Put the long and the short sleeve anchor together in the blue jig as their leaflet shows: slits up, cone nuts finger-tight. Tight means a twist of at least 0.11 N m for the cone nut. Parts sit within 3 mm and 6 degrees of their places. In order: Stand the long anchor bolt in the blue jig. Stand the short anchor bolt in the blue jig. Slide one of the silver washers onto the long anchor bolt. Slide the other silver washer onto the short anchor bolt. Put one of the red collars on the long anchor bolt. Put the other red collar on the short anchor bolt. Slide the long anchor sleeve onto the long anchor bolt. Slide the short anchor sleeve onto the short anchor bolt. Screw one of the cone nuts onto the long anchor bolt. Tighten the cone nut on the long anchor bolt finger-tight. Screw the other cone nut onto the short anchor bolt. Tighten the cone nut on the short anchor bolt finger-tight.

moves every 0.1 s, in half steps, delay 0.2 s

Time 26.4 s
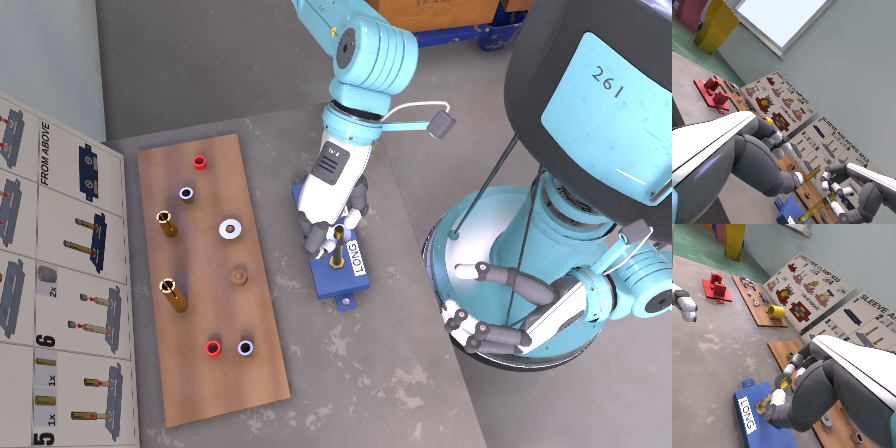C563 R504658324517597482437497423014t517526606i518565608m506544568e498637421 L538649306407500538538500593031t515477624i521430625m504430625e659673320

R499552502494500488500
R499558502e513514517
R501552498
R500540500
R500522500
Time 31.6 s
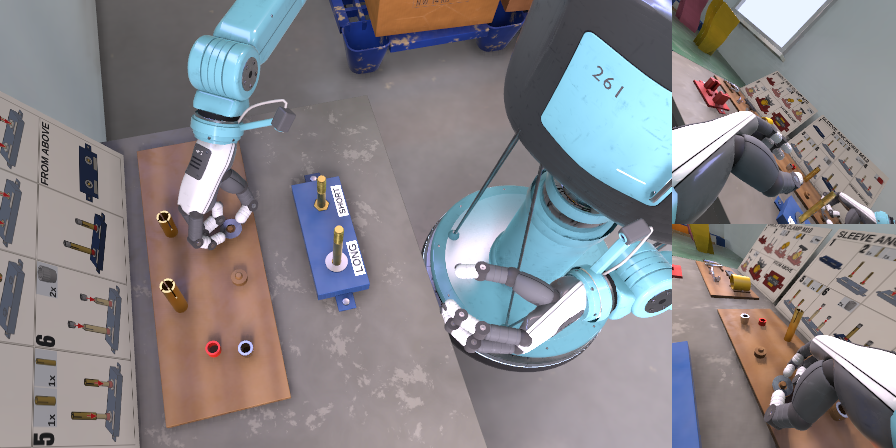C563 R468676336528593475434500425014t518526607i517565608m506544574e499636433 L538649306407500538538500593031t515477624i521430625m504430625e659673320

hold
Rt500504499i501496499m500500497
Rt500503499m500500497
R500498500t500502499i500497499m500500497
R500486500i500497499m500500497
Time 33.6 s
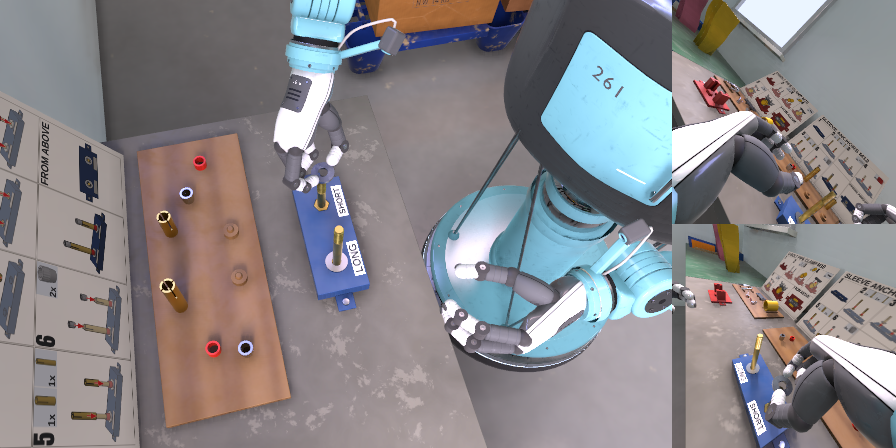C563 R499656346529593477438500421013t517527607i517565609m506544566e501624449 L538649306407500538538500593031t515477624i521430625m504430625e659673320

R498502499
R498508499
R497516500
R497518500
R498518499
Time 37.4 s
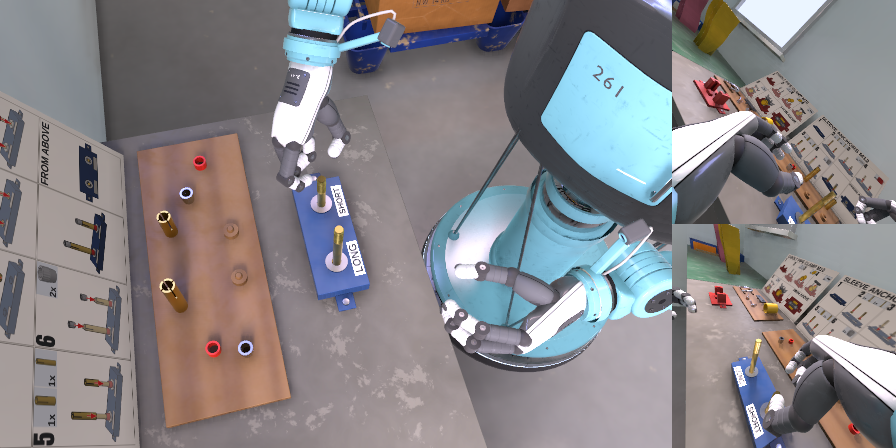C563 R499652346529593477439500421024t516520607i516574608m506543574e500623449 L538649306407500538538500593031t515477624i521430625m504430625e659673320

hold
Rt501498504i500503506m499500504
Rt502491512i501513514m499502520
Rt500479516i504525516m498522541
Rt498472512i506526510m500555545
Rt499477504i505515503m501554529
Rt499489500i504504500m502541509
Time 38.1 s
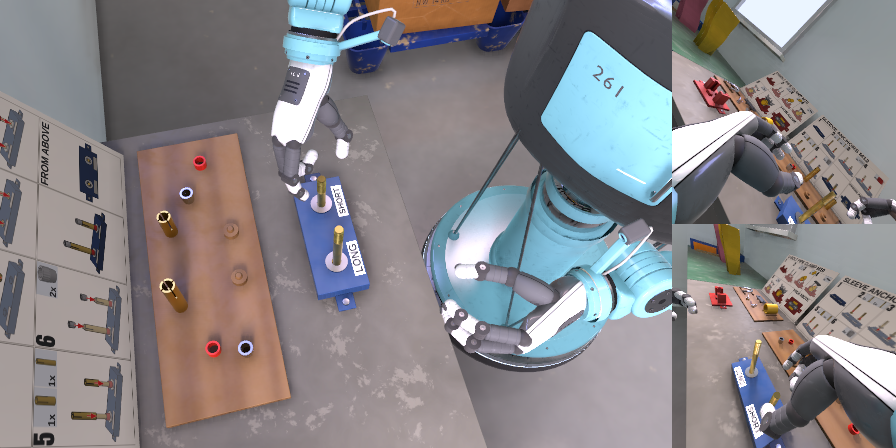C563 R499652346529593477439500421066t517500624i520599625m504564616e500623449 L538649306407500538538500593031t515477624i521430625m504430625e659673320

Rt499496499i502502500m501519500
hold
hold
Rt500499500
hold
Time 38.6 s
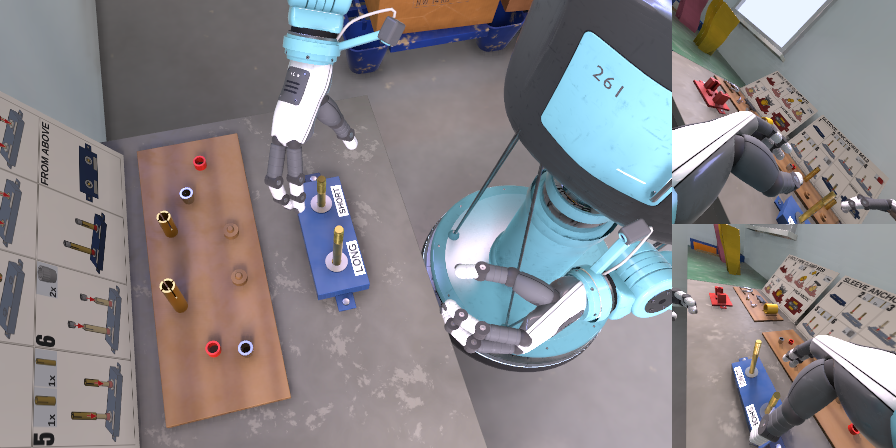C563 R499652346529593477439500421096t515488623i523606624m506607626e500623449 L538649306407500538538500593031t515477624i521430625m504430625e659673320

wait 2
R492484487t500504501i500492501m500496499
R481474472502500504500t500509501i500486501m500490499
R465490443507500510500t500513501i500485501m500488500
R449516417512498514500t500513501i500487500m500487500
R441528404513498517500i500488500m500487500
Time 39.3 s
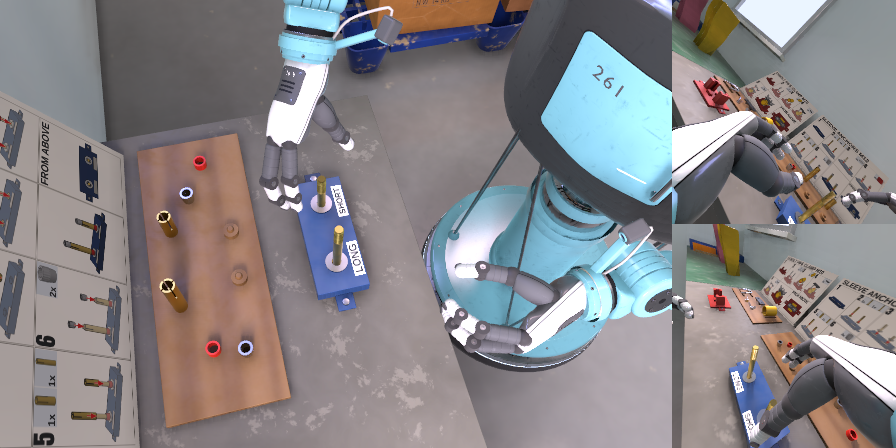C563 R496649342528594478439499421090t515492624i523595625m506600625e497626440 L538649306407500538538500593031t515477624i521430625m504430625e659673320

R439530400513498519500i500488500m500488500
R439530400513498519500t500502498i500488500m500488500
R437532399513498519500t500507499i500488500m500488500
R436534400510498520500t500510500i500495500m500488500
R439532403510498520500t500511500i500495500m500490500
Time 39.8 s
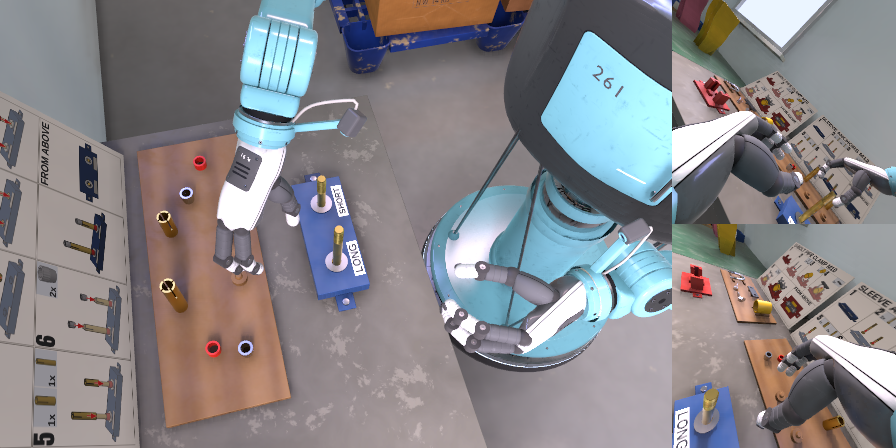C563 R480656317514599491441501420058t515505625i523576625m506580625e495631408 L538649306407500538538500593031t515477624i521430625m504430625e659673320

R449530417510498517500t500511500m500495500
R459528437507500515500t500511500m500497500
R476528465t500501500i500498500
R491526489499500504500t500504499i500496499m500496499
R498518499t500504500i501500500m501500500
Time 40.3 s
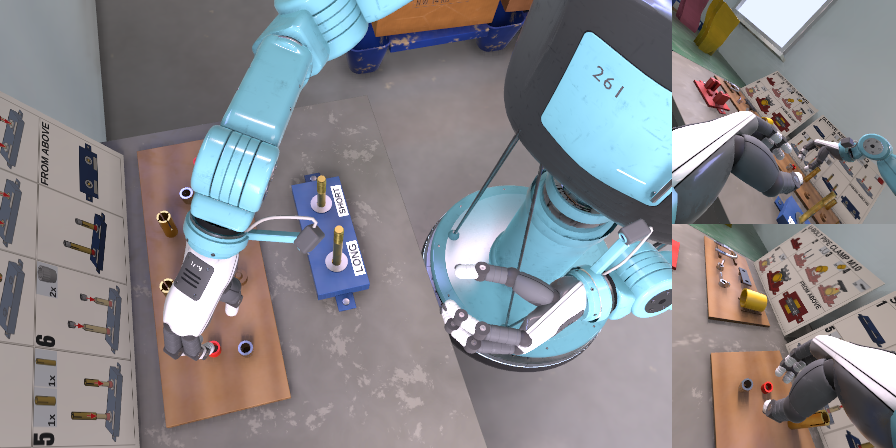C563 R466665296501600500442501419033t515521625i523569625m506569625e499627385 L538649306407500538538500593031t515477624i521430625m504430625e659673320

Rt500505499i500499500m500499500
Rt500501500i500502500m500502500
Rt500501500i500501500m500501500
R500502500t500501500i500498500m500498500
R498512499t500504500i500496500m500496500
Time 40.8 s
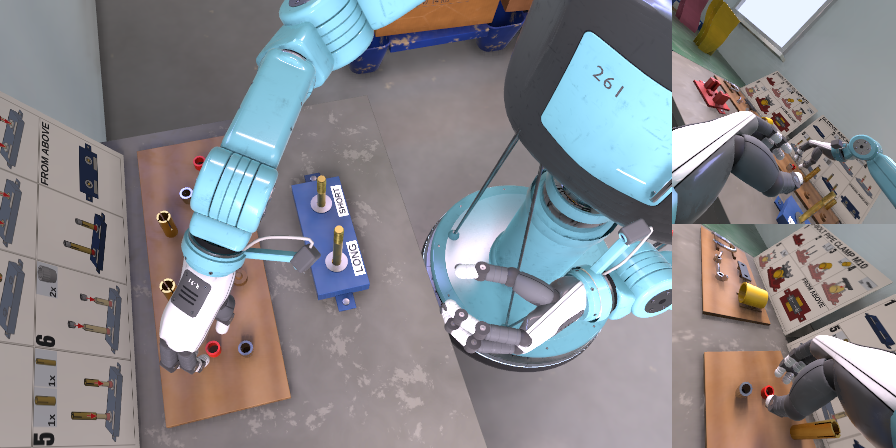C563 R466667296500600500442500419029t515524624i524568625m506568625e499628385 L538649306407500538538500593031t515477624i521430625m504430625e659673320

R498524499t500504500i500496500
R500528500t500504500i500496500m500496500
R500524500t500504500i500496500m500496500e500504503
R500516500t500504500i500496500m500496500
R499508502i500496500m500496500
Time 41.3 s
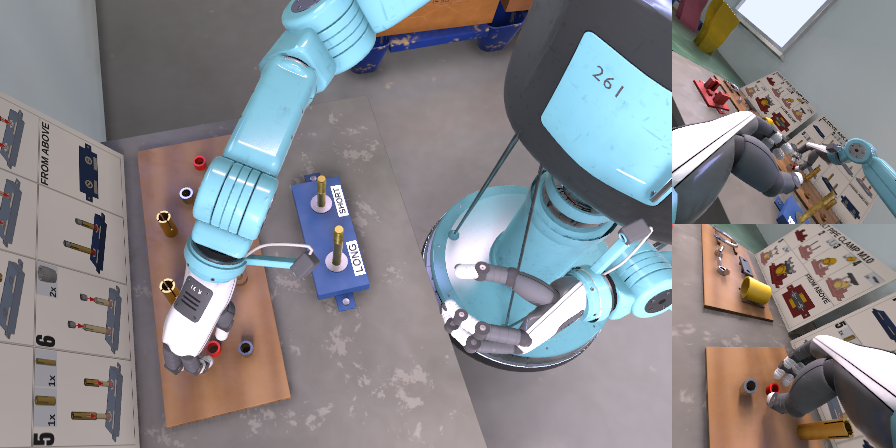C563 R466673296500600500442500419019t516529624i524562625m506563625e500630385 L538649306407500538538500593031t515477624i521430625m504430625e659673320

Rt499503500i500496500m500496500
Rt499501500m500496500
Ri500499500m500501500
Rt501505498i500499499m500499499
Rt501506498
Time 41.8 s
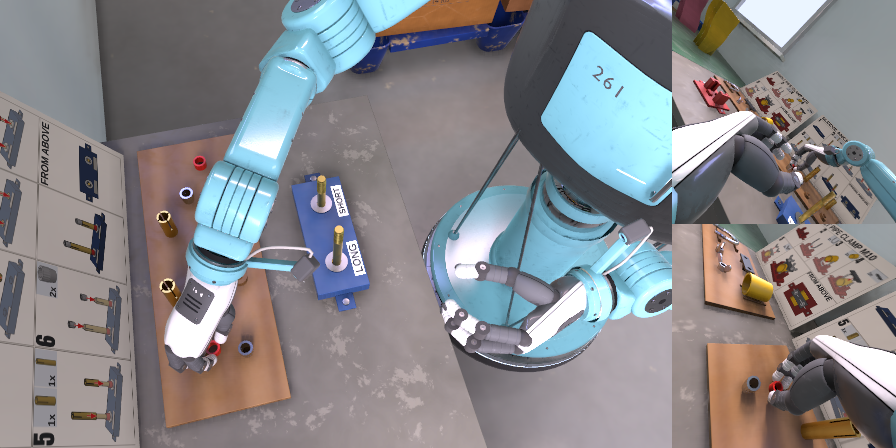C563 R466674296500600500442500419013t515531625i524559626m506559625e500630386 L538649306407500538538500593031t515477624i521430625m504430625e659673320

Ri499497499m500497499
R500498500
R500486500
R505468503
R523452516
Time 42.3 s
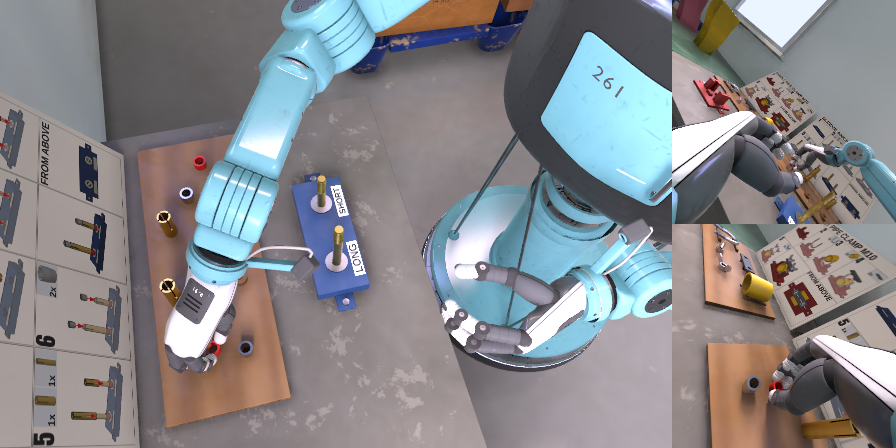C563 R466673296500600500442500419012t515533624i524559625m506559625e500630386 L538649306407500538538500593031t515477624i521430625m504430625e659673320

R541442532
R556442545501498498500
R569444552
R575446556503498500500
R576446559503498500500e486490544
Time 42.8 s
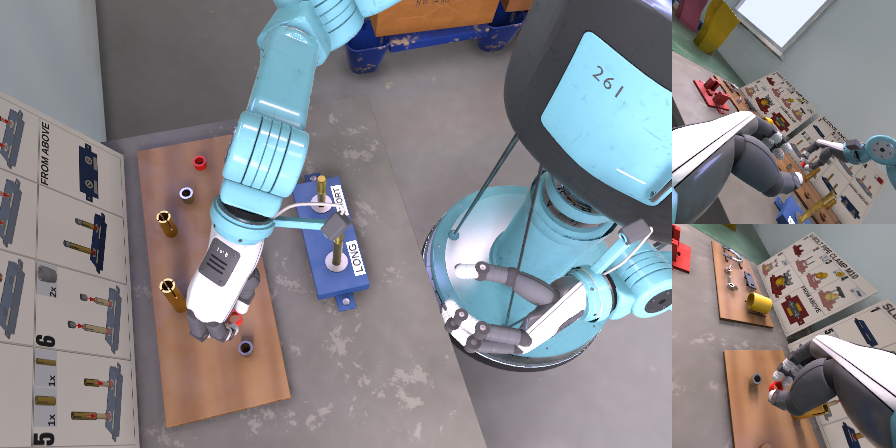C563 R477658305500600499443499418012t515532624i524559625m506559625e496629395 L538649306407500538538500593031t515477624i521430625m504430625e659673320

R574446558
R574446555501498498500
R570448553501496498500
R563454550
R548474536
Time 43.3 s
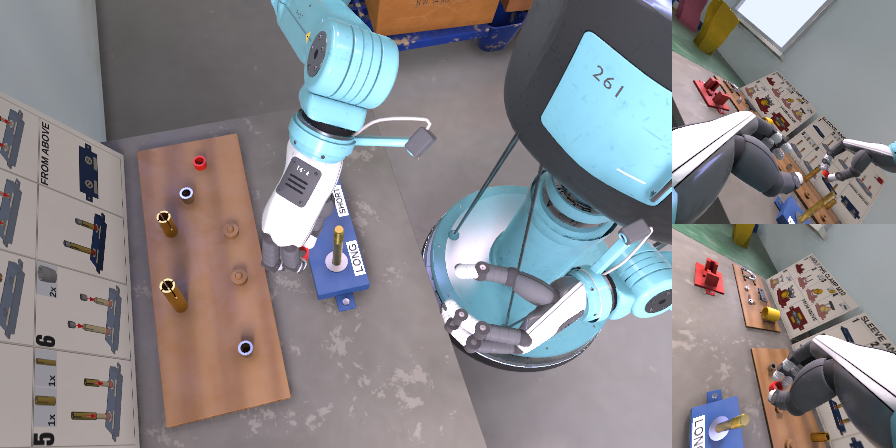C563 R497644319500600499444499417012t515532624i524559625m506559625e493627404 L538649306407500538538500593031t515477624i521430625m504430625e659673320

R531494522
R515510510
R505514503
R500510500
hold
